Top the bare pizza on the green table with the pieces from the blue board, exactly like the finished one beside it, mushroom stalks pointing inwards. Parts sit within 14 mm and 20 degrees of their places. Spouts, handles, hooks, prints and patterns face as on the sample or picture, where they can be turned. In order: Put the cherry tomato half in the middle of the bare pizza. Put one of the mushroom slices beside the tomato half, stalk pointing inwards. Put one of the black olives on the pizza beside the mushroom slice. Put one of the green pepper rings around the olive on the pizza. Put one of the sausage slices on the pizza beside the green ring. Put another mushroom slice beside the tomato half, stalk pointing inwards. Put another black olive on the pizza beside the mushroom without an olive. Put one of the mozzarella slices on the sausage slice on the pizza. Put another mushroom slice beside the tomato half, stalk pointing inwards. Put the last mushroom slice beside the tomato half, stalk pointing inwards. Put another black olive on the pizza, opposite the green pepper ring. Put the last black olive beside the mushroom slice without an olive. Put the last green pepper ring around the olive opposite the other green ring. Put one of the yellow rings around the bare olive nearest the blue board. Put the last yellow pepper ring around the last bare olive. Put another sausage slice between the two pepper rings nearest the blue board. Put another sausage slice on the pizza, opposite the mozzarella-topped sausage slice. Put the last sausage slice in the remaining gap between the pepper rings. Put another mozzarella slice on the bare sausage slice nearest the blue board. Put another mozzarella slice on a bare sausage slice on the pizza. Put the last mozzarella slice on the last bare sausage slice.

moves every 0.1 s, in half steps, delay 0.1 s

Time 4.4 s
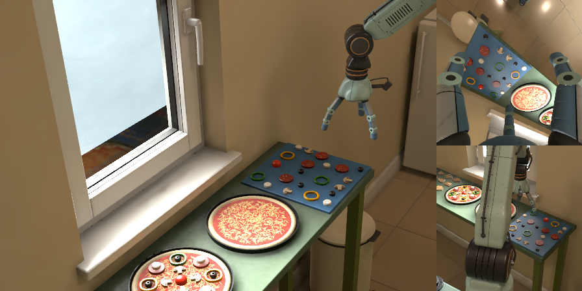C529 R583711651500600499455500411142t500418647i571541647m429541647e654599644

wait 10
B500501500
B501504500
B503509500
B504513500
B505517500
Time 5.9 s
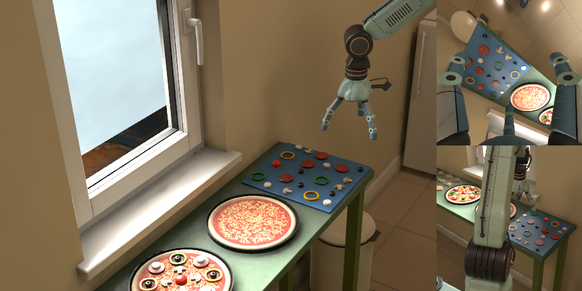C529 R582711650500600499455500411142t500418647i571541647m429541647e653599643

B506521500
B507525500
B508528500
B508530500
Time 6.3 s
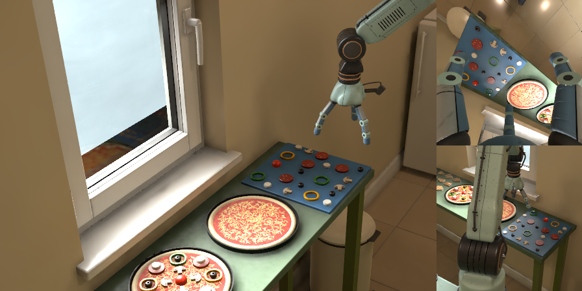C529 R575711643500600499455500411142t500418647i571541647m429541647e646599636

B509533500
B510535500
B511536500
B511537500
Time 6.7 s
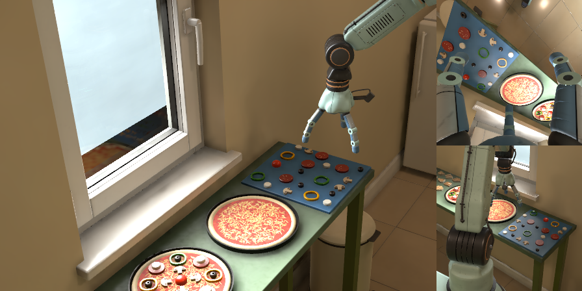C529 R565711632500600499455500411142t500418647i571541647m429541647e637599625

B511538500
B510538500
B510538500
B511537500
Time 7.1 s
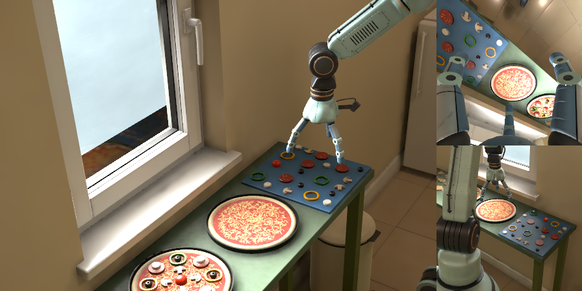C529 R554711619500600500455500411142t500418647i571541647m429541647e625599613

B510535501
B509533501
B509531500
B509529500
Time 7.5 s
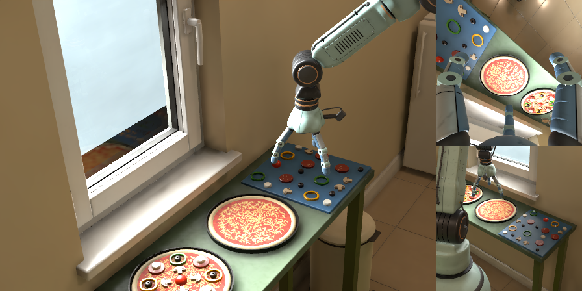C529 R543711607501600500455500411142t500418647i571541647m429541647e614599601

B507526500
B506522500
B505518500
B504514500
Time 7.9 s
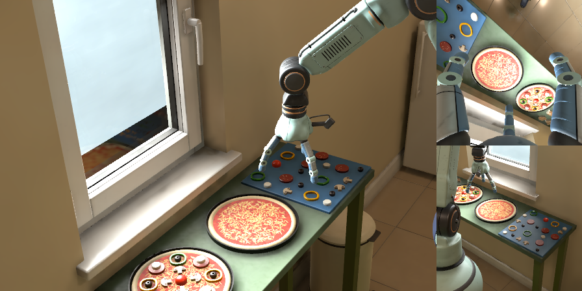C529 R534711599501600500455500411142t500418647i571541647m429541647e606599592

B503509500
B502505500
hold
hold
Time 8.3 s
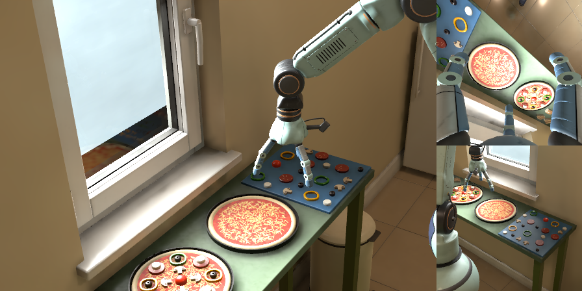C529 R531711595501600500455500411142t500418647i571541647m429541647e603599589

R501508516500504500500t500503500i497498500m503498500
R500520535500510500500t500512500i490494500m510494500
R499534561500516500500i490494500m510494500
R499546582500522500500t500510499i491495499m509495499
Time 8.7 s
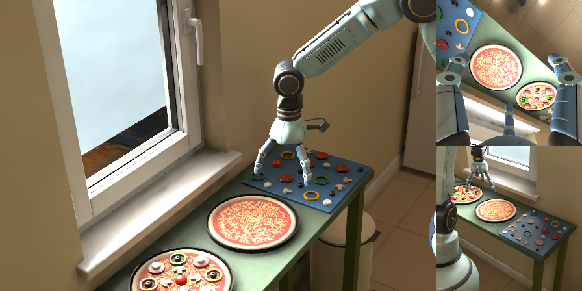C529 R531713599500600499452500412138t500423647i567538647m433538647e602600590

R499560604500528500500t500507499i491495499m509495499
R500570620502532500500t500506500i490495500m510495500
R499572626502532502500t500505500i489494500m511494500
R499572626502532502500t500506500i489494500m511494500
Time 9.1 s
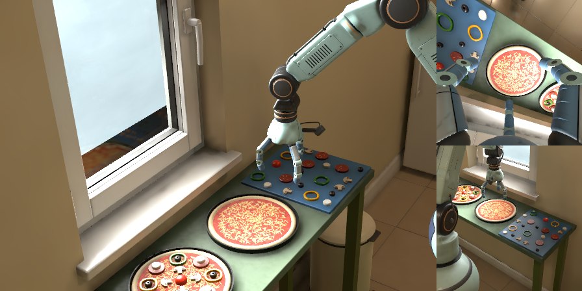C529 R531726620501600499436500423111t500435646i554531646m446531646e594607600

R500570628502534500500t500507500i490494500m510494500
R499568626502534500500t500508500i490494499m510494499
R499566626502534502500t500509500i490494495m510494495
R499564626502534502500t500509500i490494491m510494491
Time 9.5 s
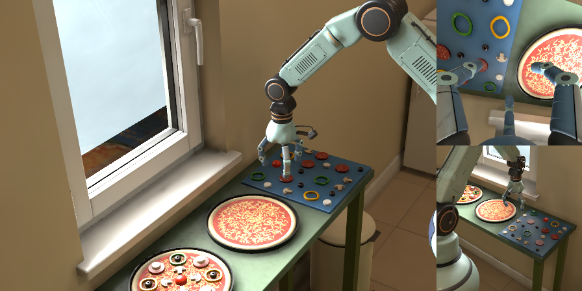C529 R531741648501600499419500442087t500443646i542524646m458524646e586620615

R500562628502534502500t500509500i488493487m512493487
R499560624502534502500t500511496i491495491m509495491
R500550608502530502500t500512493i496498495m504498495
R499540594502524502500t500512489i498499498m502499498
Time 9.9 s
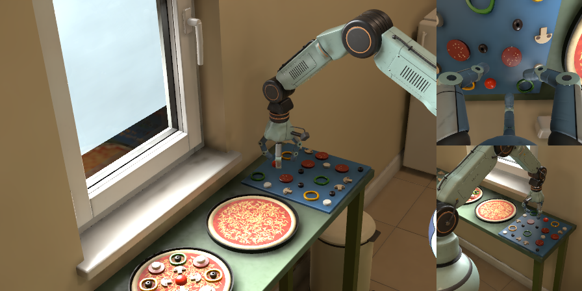C529 R531754675500600499407500464057t500454646i528516634m472516634e583637631

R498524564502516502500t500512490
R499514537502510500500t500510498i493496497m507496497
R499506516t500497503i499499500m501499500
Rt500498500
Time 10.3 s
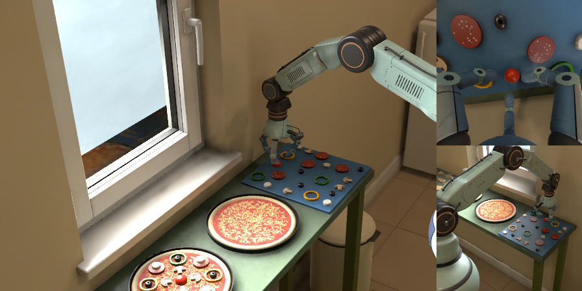C529 R531761689500600499403500477043t500470635i525515632m475515632e583650639

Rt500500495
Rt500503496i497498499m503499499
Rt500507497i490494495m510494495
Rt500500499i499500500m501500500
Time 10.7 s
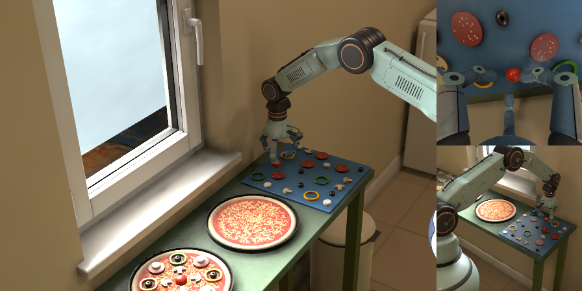C529 R531761690500600500403500477040t500470633i523513632m477514632e583650640

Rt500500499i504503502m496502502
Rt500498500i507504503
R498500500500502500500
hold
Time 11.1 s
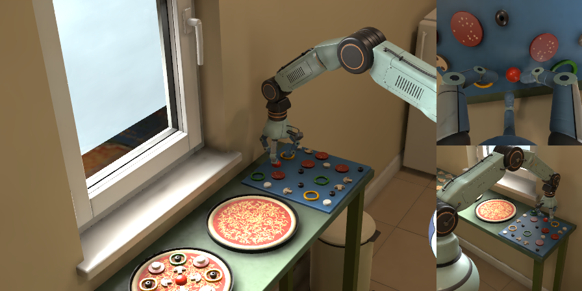C529 R531761690500600500403500477041t500471632i524514632m476514633e583650640

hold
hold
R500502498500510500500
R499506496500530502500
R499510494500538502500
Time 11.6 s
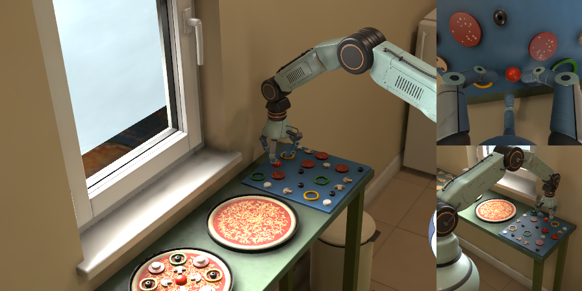C529 R530761690500600500402500481043t500470633i525515633m475515633e583650640

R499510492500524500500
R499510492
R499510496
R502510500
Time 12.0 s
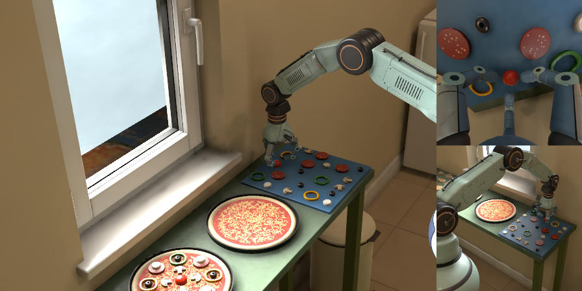C529 R530763689500600500400500499043t500470633i525515633m475515633e582651639

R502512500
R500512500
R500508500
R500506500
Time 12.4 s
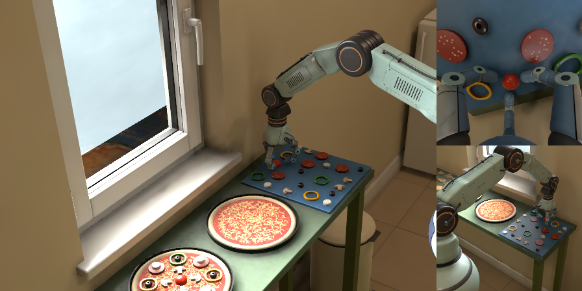C529 R530766688500600500400500498043t500470633i525515633m475515633e582652639

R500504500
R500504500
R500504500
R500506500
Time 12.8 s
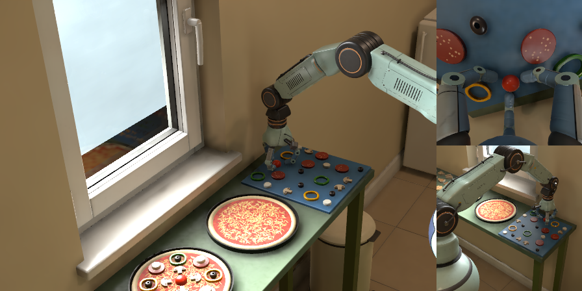C529 R530767688500600500400500498043t500470633i525515633m475515633e582653640

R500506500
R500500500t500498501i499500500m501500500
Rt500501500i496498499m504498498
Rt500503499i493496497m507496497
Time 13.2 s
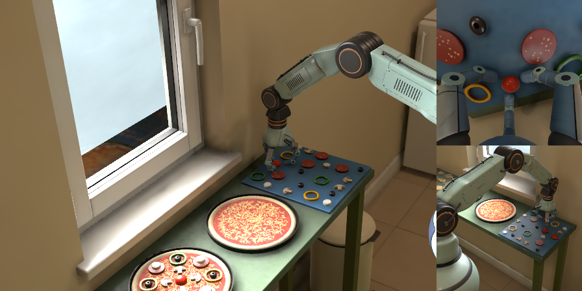C529 R530767688500600500400500498043t500470633i525515632m475514633e582653640

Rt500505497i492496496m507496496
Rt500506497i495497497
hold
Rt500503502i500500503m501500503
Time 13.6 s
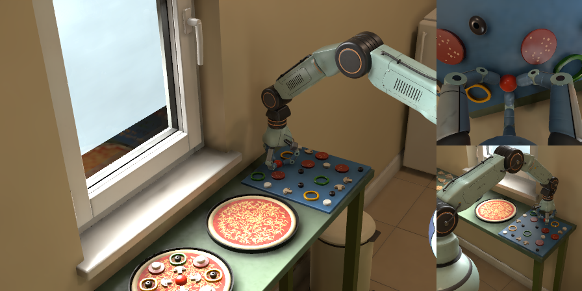C529 R530767688500600500400500498028t500475630i518510629m482510629e581653640

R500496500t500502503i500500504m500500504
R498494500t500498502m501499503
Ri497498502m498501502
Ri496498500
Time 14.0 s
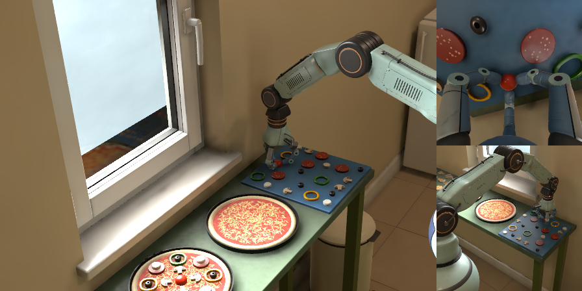C529 R530766688500600500400500498027t500476633i518511632m482510632e582653640

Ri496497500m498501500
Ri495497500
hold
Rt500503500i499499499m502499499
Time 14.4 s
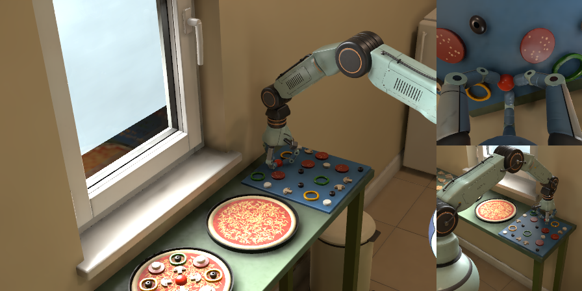C529 R530766688500600500400500498026t500474632i514508633m480511633e582653640

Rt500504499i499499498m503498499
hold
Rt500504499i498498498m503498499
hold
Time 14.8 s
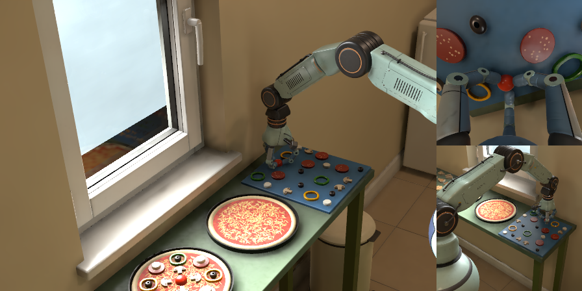C529 R530766688500600500400500498024t500476632i513508632m482511632e582653640

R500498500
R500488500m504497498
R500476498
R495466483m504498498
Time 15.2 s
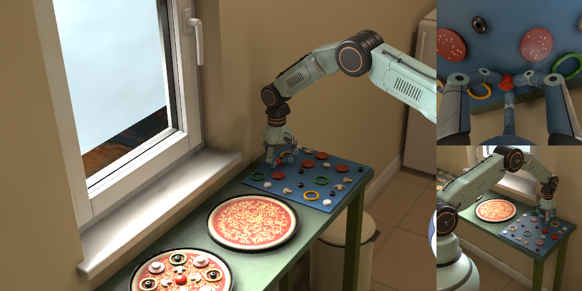C529 R530764688500600500400500498023t500477633i513507632m482511633e582652639

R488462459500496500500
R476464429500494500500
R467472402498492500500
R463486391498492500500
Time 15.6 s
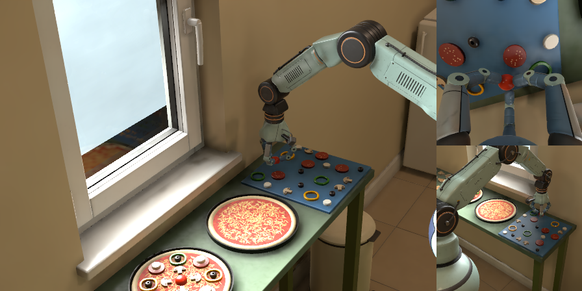C529 R526757677500600500400500495023t500477633i513507632m482511632e581643634

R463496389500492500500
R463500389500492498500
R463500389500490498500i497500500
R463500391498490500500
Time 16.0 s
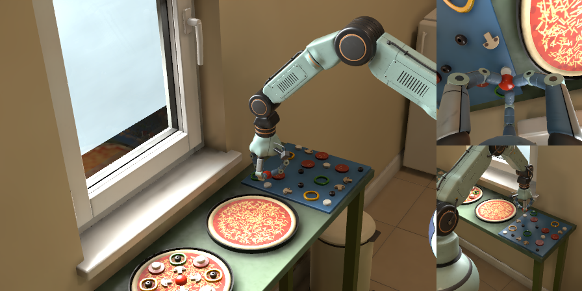C529 R520756656500600500401500490023t500477633i513507632m482511632e577637622

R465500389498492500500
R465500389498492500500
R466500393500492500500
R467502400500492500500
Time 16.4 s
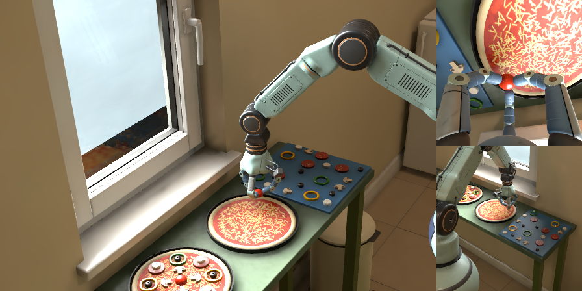C529 R512756632500600500401500483023t500477633i513508633m482511632e572634610

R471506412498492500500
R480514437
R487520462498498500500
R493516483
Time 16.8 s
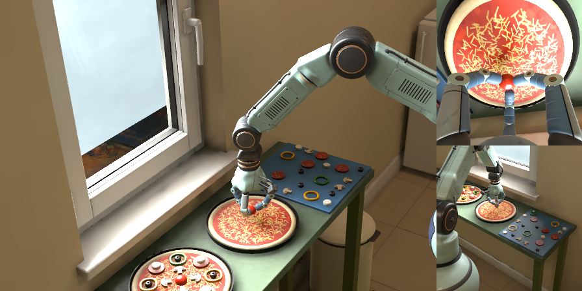C529 R506758612500600500402500478023t500477633i513508633m482511632e569635601

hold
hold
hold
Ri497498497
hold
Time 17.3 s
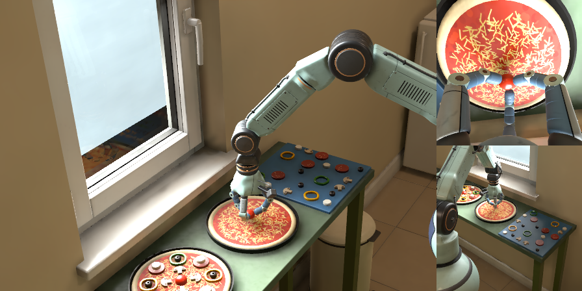C529 R505759611500600500402500478023t500477633i513508633m482511632e568637600

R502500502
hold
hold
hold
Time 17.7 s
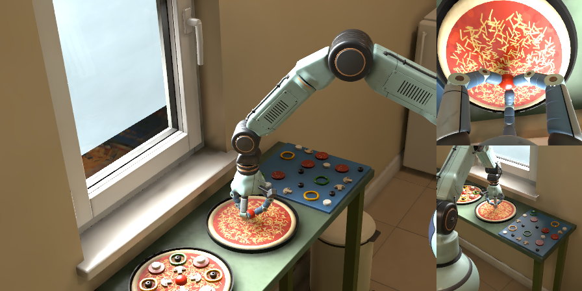C529 R505759611500600499402500478023t500477633i513508633m482511632e568637600

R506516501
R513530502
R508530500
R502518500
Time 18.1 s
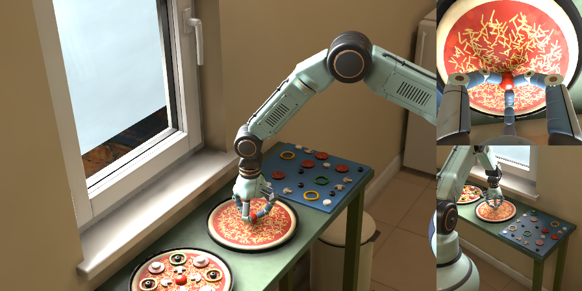C529 R507763611500600499402500478023t500477633i513508633m482511632e567638600

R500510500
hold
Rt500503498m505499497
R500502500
